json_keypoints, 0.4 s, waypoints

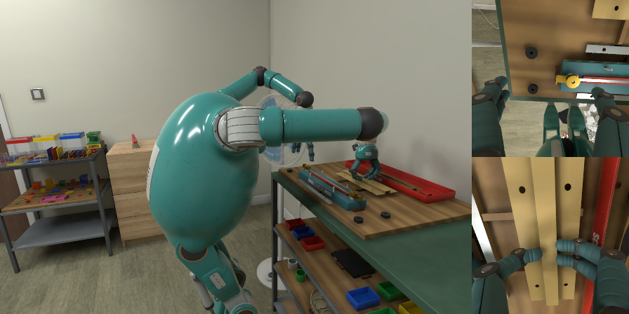R 583 -82 878, 0 0 -100, 100 -1 0, 17, tips 0 -19 130, 12 15 131, -12 15 130. L 421 114 955, 0 0 -100, -1 -100 0, 126, tips 0 73 146, 12 -73 147, -12 -72 147. Base. Camera -149 -908 1280, 24 93 -28, 96 -26 -4
{"right": {"points": [582.5, -82.1, 997.9, 564.2, -81.6, 877.9, 601.0, -82.1, 877.9], "thumb": [0.0, -19.3, 129.5], "index": [11.5, 14.6, 130.6], "middle": [-11.5, 14.7, 130.4]}, "left": {"points": [420.9, 114.1, 1075.2, 419.8, 41.4, 955.0, 421.8, 187.5, 955.4], "thumb": [0.0, 73.2, 145.9], "index": [11.5, -72.6, 147.0], "middle": [-11.5, -71.7, 147.0]}, "base": [0.0, 0.0, 0.000]}

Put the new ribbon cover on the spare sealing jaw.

{"right": {"points": [582.3, -82.2, 1007.2, 571.4, -81.9, 887.2, 593.6, -82.2, 887.3], "thumb": [0.0, -11.3, 126.5], "index": [11.5, 8.7, 128.5], "middle": [-11.5, 8.7, 128.4]}, "left": {"points": [421.0, 114.8, 1075.0, 419.9, 42.1, 954.8, 421.9, 188.2, 955.2], "thumb": [0.0, 73.9, 145.2], "index": [11.5, -72.5, 147.1], "middle": [-11.5, -71.5, 147.2]}, "base": [0.7, -0.1, 0.000]}
